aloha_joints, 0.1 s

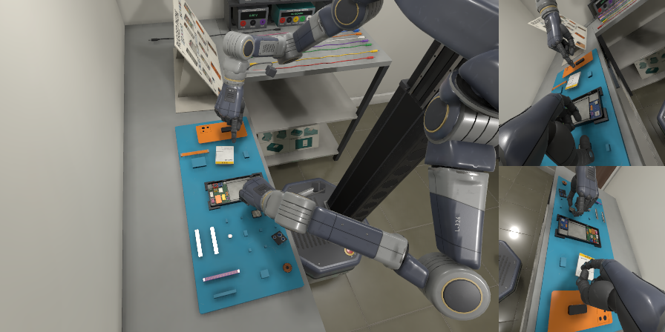R joints 57 43 -74 107 57 -89 -25, 415 -156 876, -10 -17 -98, 48 85 -19, 0, tips 33 78 94, 29 110 121, 5 40 64, -10 37 59, -22 38 55. L joints 69 52 -99 102 79 -57 -45, 410 116 835, 3 -10 -99, -30 95 -10, 15, tips 18 -26 107, 18 -68 108, 6 -43 74, -10 -40 66, -22 -39 59. Torso joints 576. Base. Camera 553 447 1518, -18 -55 -82, -97 24 5
[1.198, 0.899, -1.719, 1.781, 1.385, -1.003, -0.783, 0.15, 0.018, -0.026, 0.107, 0.018, -0.068, 0.108, 0.006, -0.043, 0.074, -0.010, -0.040, 0.066, -0.022, -0.039, 0.059, 0.994, 0.746, -1.300, 1.864, 0.989, -1.560, -0.431, 0.00, 0.033, 0.078, 0.094, 0.029, 0.110, 0.121, 0.005, 0.040, 0.064, -0.010, 0.037, 0.059, -0.022, 0.038, 0.055, 0.576, 0.000, 0.000, 0.000]

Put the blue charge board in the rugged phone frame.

[1.265, 0.884, -1.773, 1.858, 1.216, -0.940, -0.552, 0.16, 0.017, -0.025, 0.107, 0.018, -0.068, 0.108, 0.006, -0.043, 0.074, -0.010, -0.040, 0.065, -0.021, -0.040, 0.059, 0.993, 0.748, -1.298, 1.865, 0.990, -1.561, -0.430, 0.00, 0.033, 0.078, 0.095, 0.028, 0.110, 0.122, 0.005, 0.040, 0.064, -0.010, 0.037, 0.059, -0.022, 0.037, 0.055, 0.576, 0.000, 0.000, 0.000]
